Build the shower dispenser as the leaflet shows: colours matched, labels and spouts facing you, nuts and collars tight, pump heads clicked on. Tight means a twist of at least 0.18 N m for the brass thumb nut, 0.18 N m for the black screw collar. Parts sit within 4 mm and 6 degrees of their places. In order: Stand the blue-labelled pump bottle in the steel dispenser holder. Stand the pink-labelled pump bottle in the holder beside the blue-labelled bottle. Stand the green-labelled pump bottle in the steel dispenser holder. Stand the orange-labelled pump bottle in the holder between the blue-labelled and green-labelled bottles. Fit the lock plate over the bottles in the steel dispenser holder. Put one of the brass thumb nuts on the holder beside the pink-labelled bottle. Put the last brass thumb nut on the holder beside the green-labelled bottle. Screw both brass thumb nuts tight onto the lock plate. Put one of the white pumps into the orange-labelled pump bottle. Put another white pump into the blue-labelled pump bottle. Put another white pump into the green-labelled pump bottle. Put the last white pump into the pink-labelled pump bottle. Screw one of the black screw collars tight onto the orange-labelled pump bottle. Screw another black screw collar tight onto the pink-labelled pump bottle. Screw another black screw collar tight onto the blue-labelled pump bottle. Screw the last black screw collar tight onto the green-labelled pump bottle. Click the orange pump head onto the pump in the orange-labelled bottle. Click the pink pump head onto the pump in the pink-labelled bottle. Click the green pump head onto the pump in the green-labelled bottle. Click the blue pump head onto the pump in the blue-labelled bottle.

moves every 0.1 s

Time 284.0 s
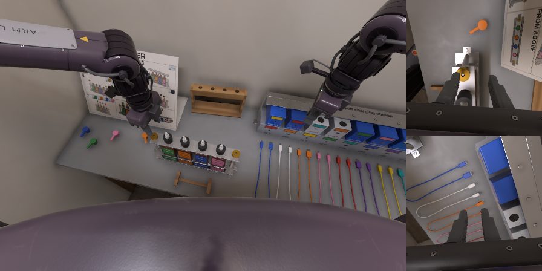C561 R582616323500600500553500585022e622530263 L455632326500600501525499597046e401526289

L477506514501453500500
L478508514500453499500
L479512513500453499500
L482517511500454500500
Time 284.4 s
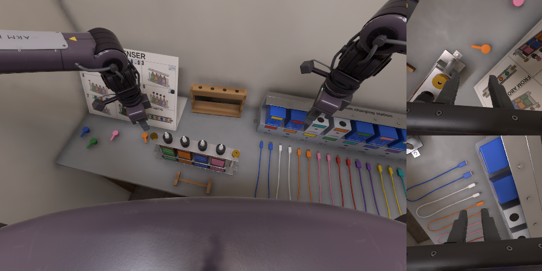C561 R582616323500600500553500585022e622530263 L446636333500600501454499589046e396533287

L487522508500454500500e500517504
L491525505501453500500e502519505
L493526504501453500500e501521504
L494526504501454499500e501522503
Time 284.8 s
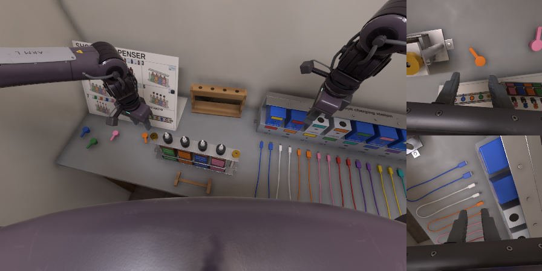C561 R582616323500600500553500585022e622530263 L441647336500600501407499536046e396541288

L494526504500455499500
L495522503500461500500
L497516501500472500500
L498509500501484500500
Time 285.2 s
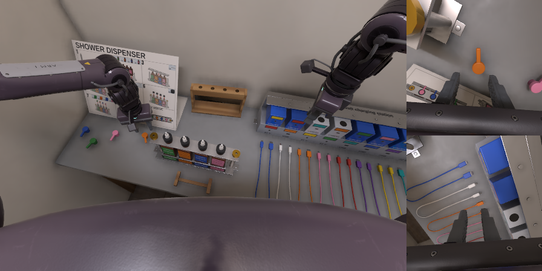C561 R582615323500600500553500585022e622530263 L439657337500600501402500479046e396549289

L499503499501494500500
hold
hold
hold
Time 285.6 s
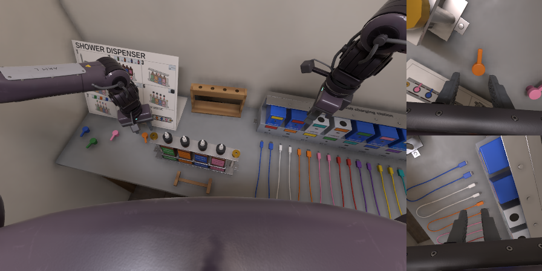C561 R582615323500600500553500585022e622530263 L439658338500600501404500473046e396550289

L498511497500502500500
L497521496500504500500
L497520497
L499514498500501500500
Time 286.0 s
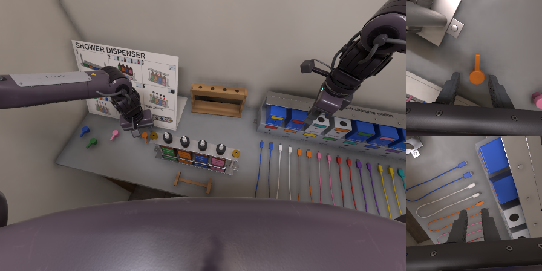C561 R582615323500600500553500585022e622530263 L438665337500600501403500477046e397553290

L499508499
hold
L500499499
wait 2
L499499498
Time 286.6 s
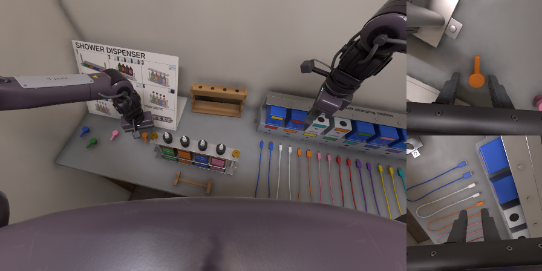C561 R582615323500600500553500585022e622530263 L438667337500600501403500477046e398555290

L499498498
hold
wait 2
L500500498500500500460
L500500498500500500460
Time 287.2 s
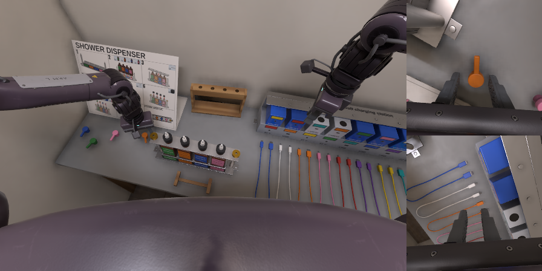C561 R582615323500600500553500585022e622530263 L438666336500600501403500477046e397554290

L499499499500500500460
L499499499500500500460
L500499499500500500473
L500500499
